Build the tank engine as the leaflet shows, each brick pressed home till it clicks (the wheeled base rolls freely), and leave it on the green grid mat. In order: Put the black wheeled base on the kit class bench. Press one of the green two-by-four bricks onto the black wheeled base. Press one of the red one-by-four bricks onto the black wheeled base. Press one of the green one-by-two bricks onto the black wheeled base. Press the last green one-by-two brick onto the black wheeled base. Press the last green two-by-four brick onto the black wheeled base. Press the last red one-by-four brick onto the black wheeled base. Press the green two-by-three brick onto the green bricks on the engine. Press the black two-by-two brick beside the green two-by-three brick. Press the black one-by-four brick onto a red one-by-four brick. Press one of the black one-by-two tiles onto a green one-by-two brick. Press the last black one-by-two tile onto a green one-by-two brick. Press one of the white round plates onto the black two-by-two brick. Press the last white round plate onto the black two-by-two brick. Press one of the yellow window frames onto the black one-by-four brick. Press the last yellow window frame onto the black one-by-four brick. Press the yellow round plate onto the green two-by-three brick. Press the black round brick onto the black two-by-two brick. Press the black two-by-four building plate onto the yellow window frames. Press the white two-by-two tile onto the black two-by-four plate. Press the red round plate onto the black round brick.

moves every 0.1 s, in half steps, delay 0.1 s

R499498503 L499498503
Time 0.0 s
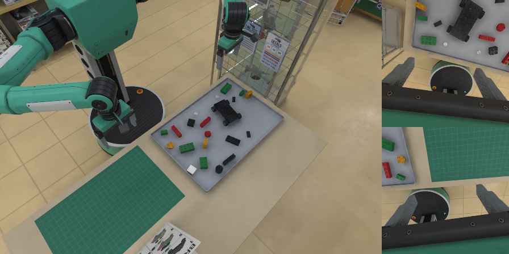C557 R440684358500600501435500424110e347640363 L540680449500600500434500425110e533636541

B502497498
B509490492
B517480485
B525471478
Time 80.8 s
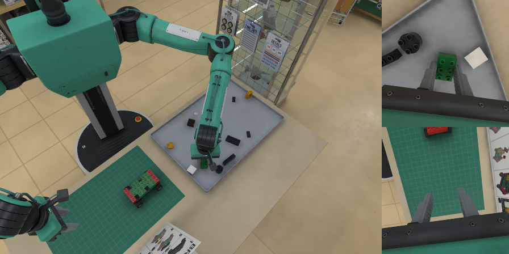C557 R412694289519596518569500427046e313634313 L515739358500600500400500493031e530662447

Re506504498 L467408487500516500500e495458483
L438426473500526500500e486466458
L411456459500534500500e474480439
L404478458500538500500
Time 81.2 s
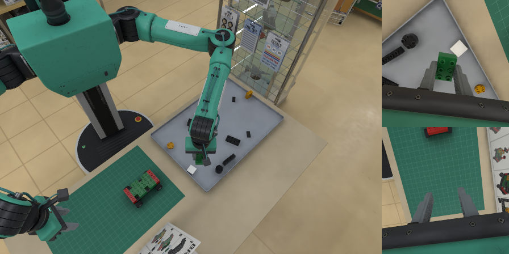C557 R411693290519596518569500427046e313634313 L508723354500600500400500504031e529655444

L409484458500538500500
L412486461500538500500
L413494465500538500500e461496434
Re510492498 L415498462498538501500
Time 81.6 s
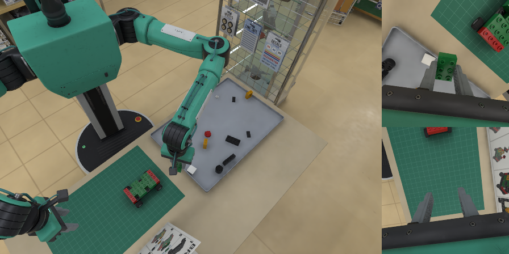C557 R412694289519596518569500427046e313635313 L487719344500600500406500533031e523653429

L414498461498538501500
L412504461500536500500
L415508462500534500500
L422510466498528501500
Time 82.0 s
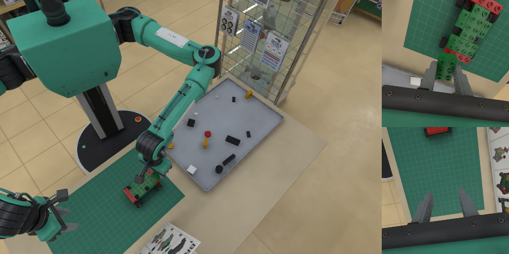C557 R411694290519596518569500427046e313634313 L468719335500600500419500558031e513653416

L436514473498522501500
L454518481498514501500
L472518489500508500500
L486514497500504500500
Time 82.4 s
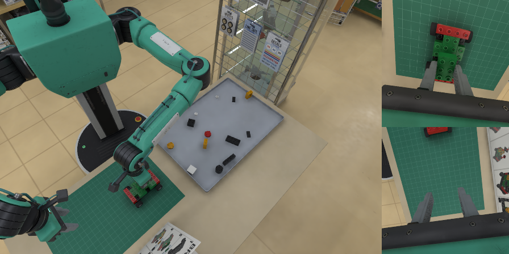C557 R411694289519596518569500427046e313634313 L454723328500600500430500571031e504656406

L496510500
L501504502
hold
hold
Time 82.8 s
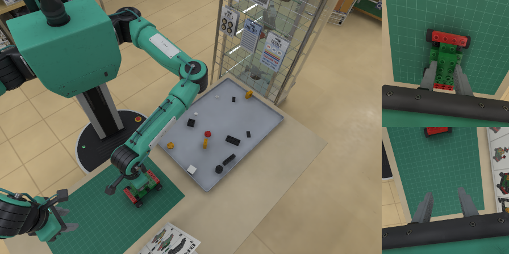C557 R411694289519596518569500427046e313634313 L452725328500600500431500573031e503658404

hold
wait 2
L502498506
hold
hold
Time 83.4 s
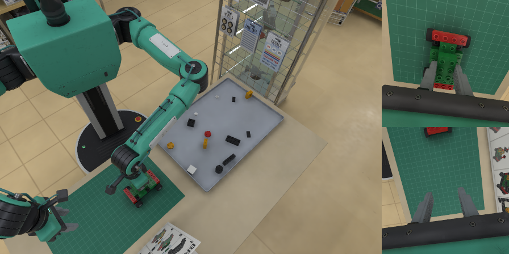C557 R411694289519596518569500427046e313634313 L452725328500600500431500573031e503658405

hold
L501498502
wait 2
L501502502
L501508502
L501508502
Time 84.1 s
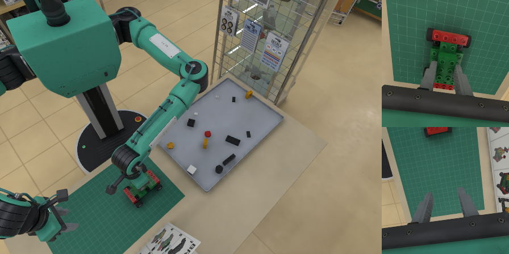C557 R411694289519596518569500427046e313634313 L452726328500600500431500573031e503658405

L501506502
L501508502
L501510504e497502497
L501516504
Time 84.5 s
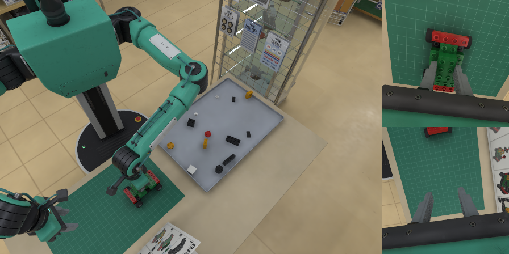C557 R411693290519596518569500427046e313634313 L452727328500600500431500573031e503659405

L501520504
L501520504
L501514504500502500500
L501508504
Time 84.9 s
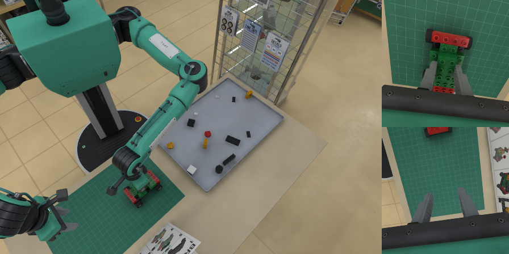C557 R411694290519596518569500427046e313634313 L452728328500600500431500573031e503659404

L501500504
hold
hold
hold
